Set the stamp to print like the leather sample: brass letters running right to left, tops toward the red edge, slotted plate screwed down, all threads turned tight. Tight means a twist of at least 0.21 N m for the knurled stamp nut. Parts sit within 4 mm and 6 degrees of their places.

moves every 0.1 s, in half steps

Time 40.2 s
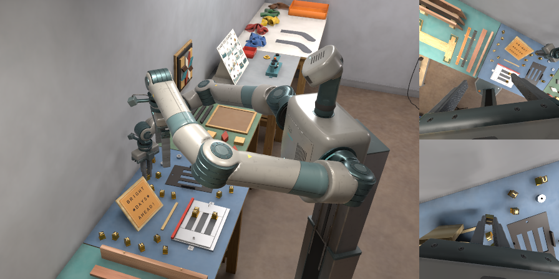C534 R433820631500600501572500570019e504720666 L463705527500600500475500597128e505658455

R625486400498564498500
R635492392498570500500
R637494389498572498500
R638498387498572498500
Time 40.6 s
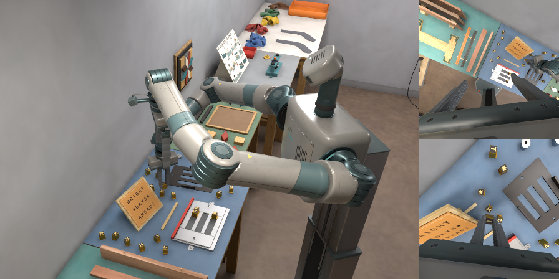C534 R456819613499600501593500536019e509720671 L463704527500600500475500597128e505658455

R634502382498572498500
R630506378498572498500
R620508373500572498500
R606508377500568500500
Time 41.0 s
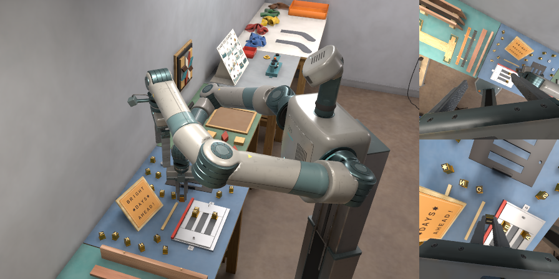C534 R477820593500600500600500494019e510726668 L463705527500600500475500597128e505658456

R583508389500558500500e474560444
R562506410500546500500
R540504438500530500500
R524502463498516500500
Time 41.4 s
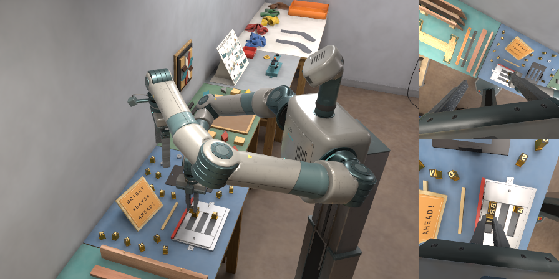C534 R487821578500600501595500469019e506736660 L463705527500600500475500597128e505658456

R511500485498506500500
hold
hold
hold
hold
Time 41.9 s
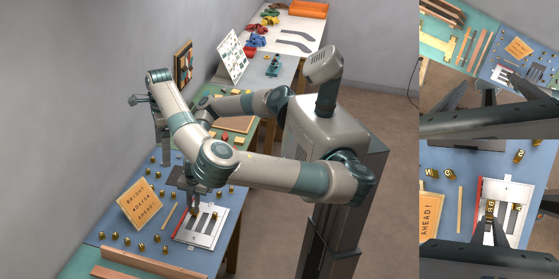C534 R488822578500600500595500468019e506737659 L463705527500600500475500597128e505658456

R502508496
R502518496
R504530498
R504534502
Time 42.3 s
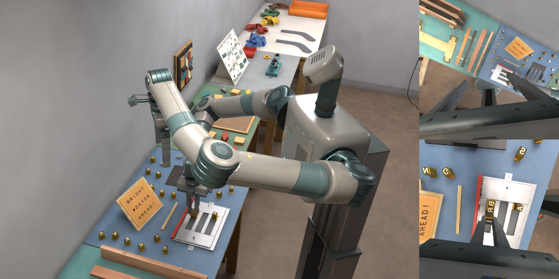C534 R488824577500600500595500468019e506738658 L463705527500600500475500597128e505658456

R504532502
R504524502
R504516500
R504510500
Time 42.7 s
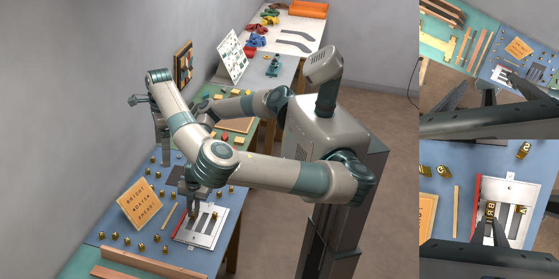C534 R488830578500600500595500468019e507740658 L463705527500600500475500597128e505658456

R502504498
hold
R502500498
hold
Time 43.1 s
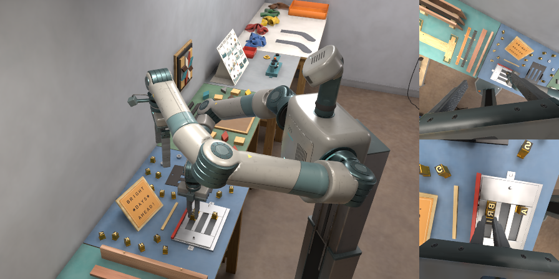C534 R488830578500600500595500468019e507741658 L463705527500600500475500597128e505658456

hold
hold
R502498498500500500513
hold
hold
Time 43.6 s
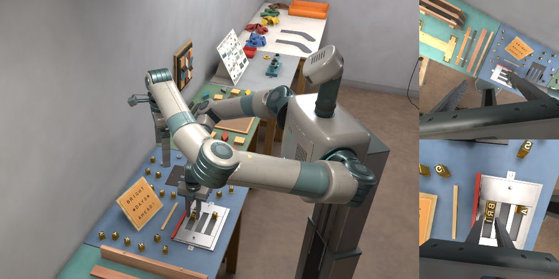C534 R488831578500600500595500468032e507741657 L463705527500600500475500597128e505658456

hold
R502488500
R502472500
R502460500
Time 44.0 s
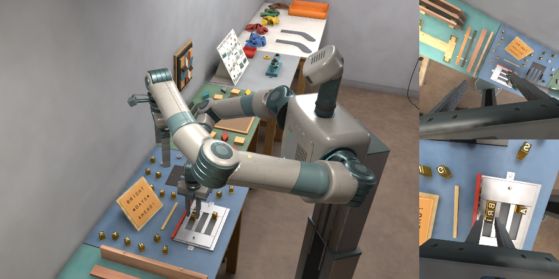C534 R488828578500600500595500468032e507740658 L463705527500600500475500597128e505658456

R502458500502496500500
R499466508502486500500
R493474518500470500500
R484482531500452500504
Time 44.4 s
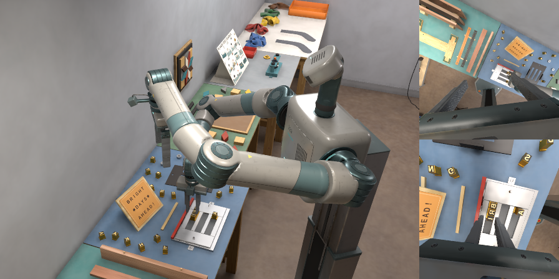C534 R487823580500600500598500478032e506737659 L463705527500600500475500597128e505658456

R475488545500432500500
R468492554500416500500
R466494560500404500500
R466496562500400500500e504450530
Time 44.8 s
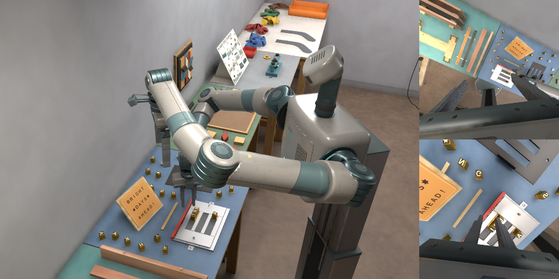C534 R482822588500600500598500520036e507730665 L463705527500600500475500597128e505658456

R464496562500398500500
R464500564500398500500
R464502564500398500500
R464506564500398500500
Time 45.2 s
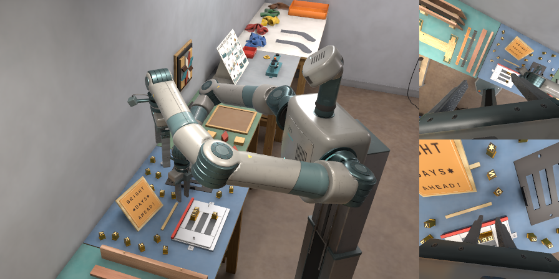C534 R475822600501600500564500577036e509722670 L463705527500600500475500597128e505658456

R464508564500398502500
R466512564500400502500
R466512562500402502500
R468512554500412500500
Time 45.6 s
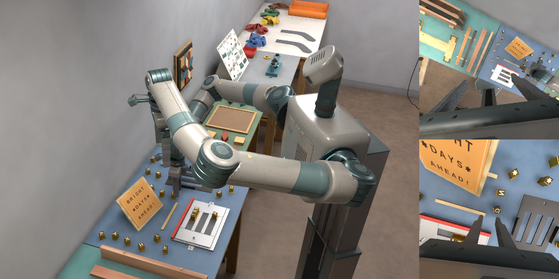C534 R469824610500600500518500598036e511718673 L463705527500600500475500597128e505658456

R475512545502426500500
R484510531502446500500
R491504519502466502500
R495500508
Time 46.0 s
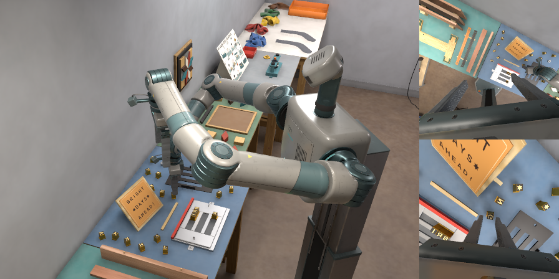C534 R465826616500600500480500598036e511717674 L463705527500600500475500597128e505658455

R500498502500494502500
R502498500500498500500
hold
hold
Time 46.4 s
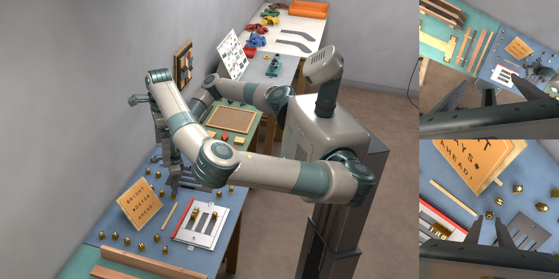C534 R465826617500600500478500598036e512717674 L463705527500600500475500597128e505658455

hold
R502512498
R500526498e489512487
R500538500e487514485
R500536500
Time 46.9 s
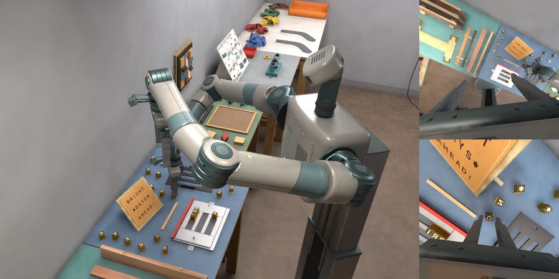C534 R465830617501600500479500598036e511718673 L463705527500600500475500597128e505658456

R502524498
R502512498500500500464
hold
hold
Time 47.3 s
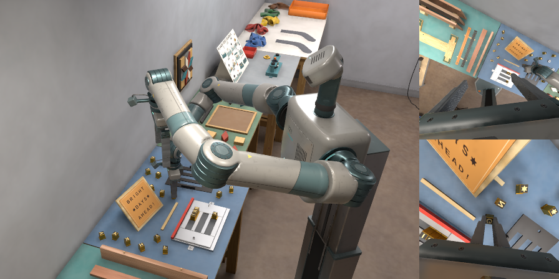C534 R464834617501600500479500598019e510720672 L463705527500600500475500597128e505658456

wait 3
R504494498
R504476498
R504456498
R502438498500504502500
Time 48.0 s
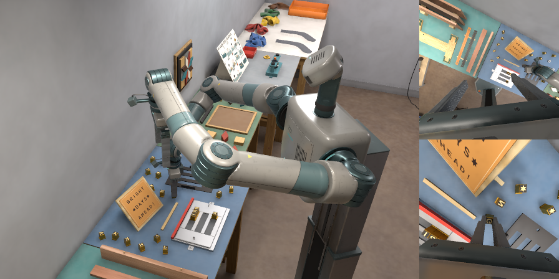C534 R464831617501600500479500598019e510718673 L463705527500600500475500597128e505658456

R504434494500508502500
R509442483500522500500
R516454469500538500500
R523468453500560500500
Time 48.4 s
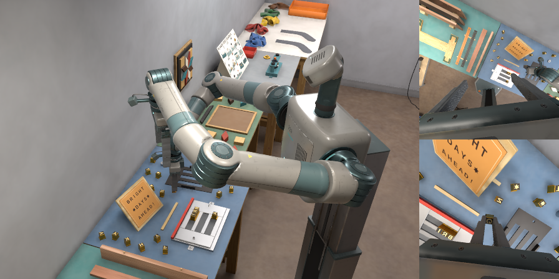C534 R465821615500600500490500599019e512715675 L463705527500600500475500597128e505658455

R530478442500578500500
R534486432500590500500
R537490426500598498500
R539494424500600500500e476532468
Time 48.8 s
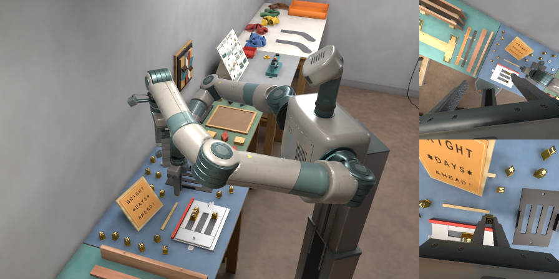C534 R471819604500600500538500593019e510718672 L463705527500600500475500597128e505658455

R539496424500602500500e474532466
R539498424500602500500
R539500424498602500500
R539502424498602500500
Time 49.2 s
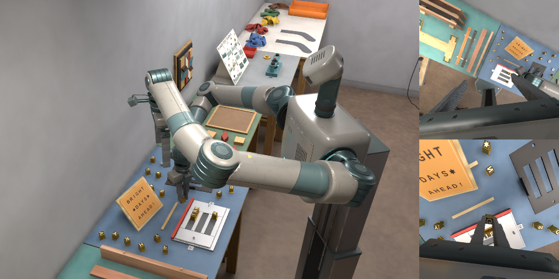C534 R477819592500600500584500555019e506724666 L463705527500600500475500597128e505658456

R539506426498602500500
R537508428500600500500
R537508430500594500500
R530506440500580500500
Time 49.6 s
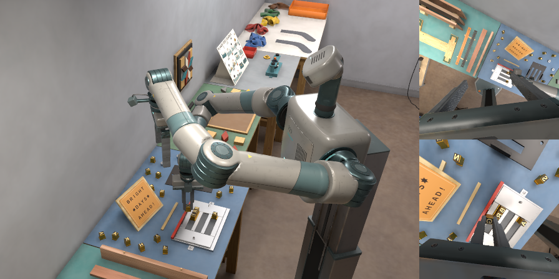C534 R483820579500600500600500499019e504733659 L463705527500600500475500597128e505658456

R525506452500564500500
R518504469500542500500
R511502483500524500500
R506498492
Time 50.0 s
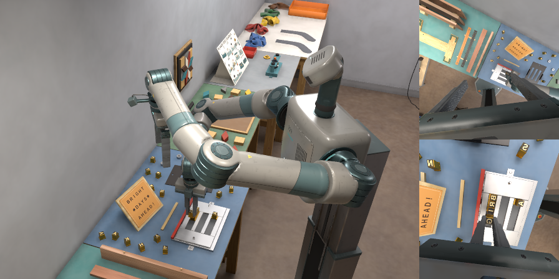C534 R486821573500600500595500469019e503739655 L463705527500600500475500597128e505658456

R504498496500504500500
hold
hold
hold
R502508498e494498496
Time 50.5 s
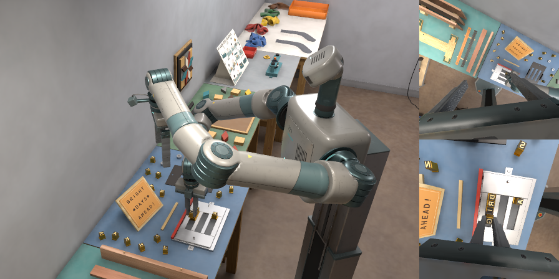C534 R486821573500600500595499468019e503739654 L463705527500600500475500597128e505658456

R502520498
R502532500
R504536502
R504534504
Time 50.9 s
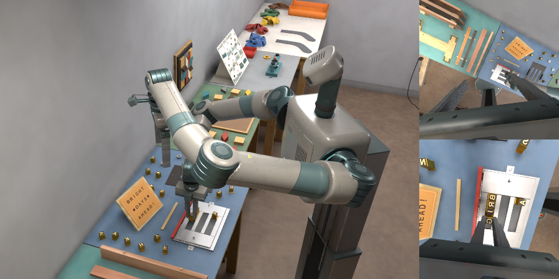C534 R486826573501600500595499468019e503740654 L463705527500600500475500597128e505658456

R504526502
R504518500
R504512500
hold
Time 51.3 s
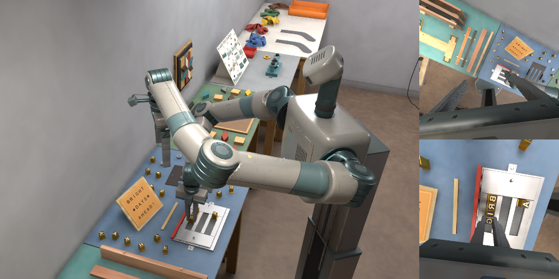C534 R486830573500600500595500468019e504742654 L463705527500600500475500597128e505658456

hold
hold
R502500498500502500513
hold
